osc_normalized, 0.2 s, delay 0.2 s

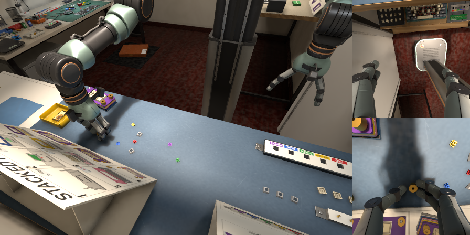R 527 -307 19, 0 0 -100, 5 100 0, 20, tips 0 -19 145, 12 18 147, -12 18 147. L 173 263 62, -1 -1 -100, -13 -99 1, 126, tips 0 75 145, 12 -74 147, -12 -74 147. Base. Camera 749 74 471, -61 -27 -75, -37 93 -3

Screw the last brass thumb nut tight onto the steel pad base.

[0.000, 0.000, 0.000, 0.000, 0.000, 0.000, 0.86, 0.000, 0.010, 0.003, 0.000, -0.014, 0.001, 0.000, -0.014, 0.000, 0.000, 0.000, 0.000, 0.000, 0.000, 0.000, -1.00, 0.000, 0.000, 0.000, 0.000, 0.000, 0.000, 0.000, 0.000, 0.000, 0.000, 0.000, 0.000]
